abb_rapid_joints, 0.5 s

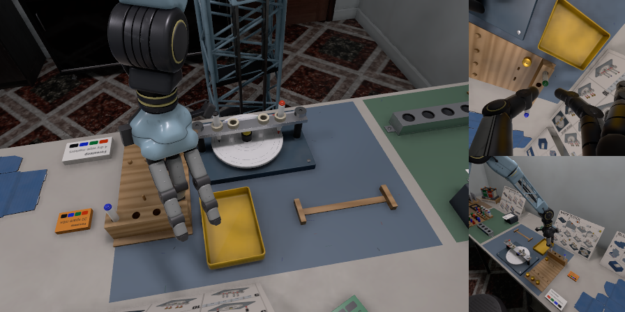R joints 30 41 -5 102 -1 25 -47, 647 -425 148, 12 -17 -98, 97 24 8, 30, tips 0 -28 176, 30 125 157, 0 25 178, -30 124 157. Torso joints 603. Base. Camera 1010 -391 620, -62 18 -77, 34 94 -6
MoveAbsJ [30.4,41.3,-5.4,102.4,-0.8,25.1,-46.9], vmax, fine, tool0;
g_MoveTo 29.6;
Set_thumb [0.0,-27.7,175.9];
Set_index [30.3,124.5,157.1];
Set_middle [0.0,25.2,178.3];
Set_ring [-30.3,124.3,157.3];
Set_torso [602.7];
Set_base [0.0,0.0,0.0];

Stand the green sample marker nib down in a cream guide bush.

MoveAbsJ [30.4,41.8,-5.4,102.7,-0.7,23.8,-47.0], vmax, fine, tool0;
g_MoveTo 29.4;
Set_thumb [0.0,-27.8,175.8];
Set_index [30.3,124.7,157.5];
Set_middle [0.0,24.5,178.2];
Set_ring [-30.3,124.3,157.8];
Set_base [0.1,0.0,0.0];
